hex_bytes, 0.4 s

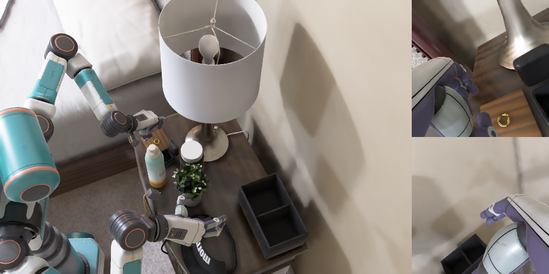R 4 1142 480, 37 57 73, 86 9 -51, 93, tips 15 -10 122, 23 103 119, 6 105 123, -9 32 78, -19 32 71. L -176 1573 971, 20 98 6, -72 18 -67, 13, tips 17 -25 104, 17 -71 105, 6 -36 87, -9 -32 78, -19 -32 71. Camera 1630, 1 86 52, 100 -1 0

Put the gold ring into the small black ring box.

8008008008008008000008008008008008008008008008008008008008008008008408AE83F7ED7B97EADA1800800800800800800800800800800800800800800800
